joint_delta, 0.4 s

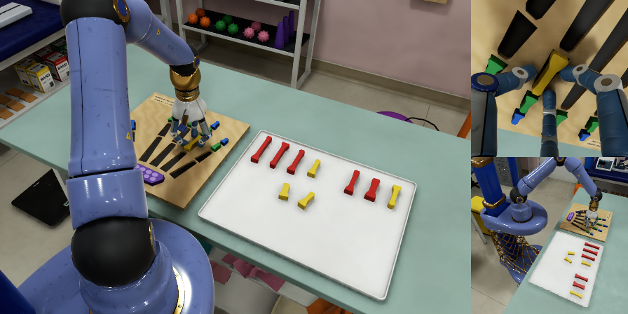R joints -40 46 -24 96 25 44 -79, 518 195 29, 0 0 -100, 11 99 0, 32, tips 0 -26 146, 19 12 146, -20 11 146. Torso joints 501. Base. Camera -113 -287 741, 62 34 -71, 48 -88 -1

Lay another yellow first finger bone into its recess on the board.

R507462485509484528491501t500502500i501500500m500500500 B500500500
